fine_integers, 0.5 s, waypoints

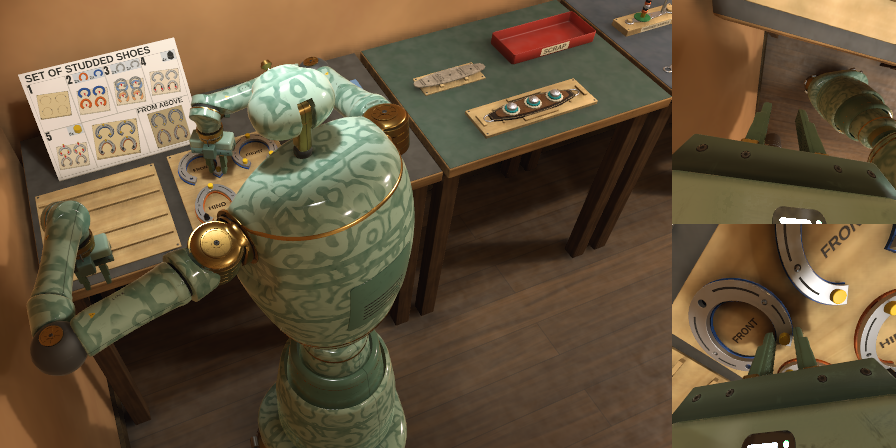R 515 -58 31, 0 0 -100, -78 -62 0, 26. L 343 400 126, 0 0 -100, -38 -93 1, 35. Base. Camera -628 595 1303, 46 -45 -77, -70 -71 -1
51519,-5791,3087,-28255,13651,-42,2574,34296,40008,12551,30773,-6073,-41,3472,0,0,0

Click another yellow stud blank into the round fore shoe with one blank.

51439,-7841,6411,-28257,13631,-75,2574,34264,40001,12558,30777,-6073,-35,3473,2,9,-2
